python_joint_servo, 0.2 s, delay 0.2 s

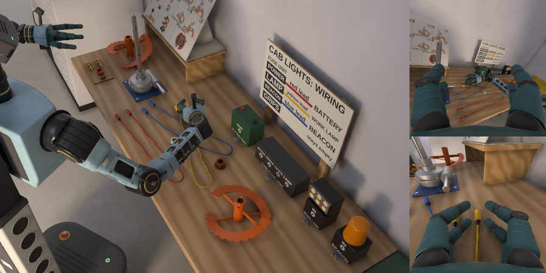R joints 21 22 -2 72 84 -52 20, 644 -231 36, 69 65 -33, 68 -73 0, 24, tips 19 -20 131, 19 20 131, -19 19 131, -19 -20 131. L joints 18 50 -2 141 -97 45 -77, 436 89 361, 53 -84 -7, -79 -53 31, 112, tips 19 66 131, 19 -66 131, -19 -66 131, -19 66 131. Torso joints 616. Base. Camera -453 -914 1180, 61 34 -72, 50 -87 1
right.servo_j([0.363, 0.379, -0.029, 1.257, 1.461, -0.913, 0.350])
right.gripper.move(0.024)
right.move_thumb(0.019, -0.020, 0.131)
right.move_index(0.019, 0.020, 0.131)
right.move_middle(-0.019, 0.019, 0.131)
right.move_ring(-0.019, -0.020, 0.131)
left.servo_j([0.311, 0.866, -0.035, 2.452, -1.687, 0.787, -1.343])
left.gripper.move(0.112)
left.move_thumb(0.019, 0.066, 0.131)
left.move_index(0.019, -0.066, 0.131)
left.move_middle(-0.019, -0.066, 0.131)
left.move_ring(-0.019, 0.066, 0.131)
torso.move(0.616)
base.move(0.000, 0.000, 0.000)

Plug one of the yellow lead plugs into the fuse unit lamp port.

right.servo_j([0.372, 0.370, -0.033, 1.236, 1.463, -0.908, 0.333])
right.move_index(0.019, 0.019, 0.131)
right.move_middle(-0.019, 0.020, 0.131)
